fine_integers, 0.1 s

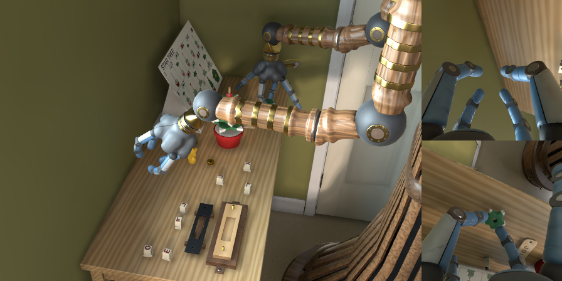R 534 -355 42, 0 0 -100, 16 99 0, 28, tips 0 -24 178, 136 0 166, 0 24 178, -135 0 166. L 675 288 171, 63 5 -77, -61 -59 -54, 55, tips 0 38 179, 38 0 179, 0 -37 179, -37 0 179. Base. Camera 69 1177 1034, 34 -72 -60, -91 -42 0
53395,-35516,4186,2521,31314,43,2765,0,-2352,17819,13577,2,16586,10,2374,17826,-13512,-13,16629,67535,28796,17101,-23879,11903,-8204,5533,0,3784,17875,3769,1,17884,-38,-3709,17884,-3738,7,17871,0,0,0

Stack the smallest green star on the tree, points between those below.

53398,-35511,5249,2455,31328,47,1280,0,-2231,17779,13456,2,16606,5,2168,17717,-13580,-12,16571,67524,28794,17104,-23878,11902,-8211,5579,0,3763,17907,3716,1,17889,-38,-3741,17895,-3772,3,17883,9,0,-1
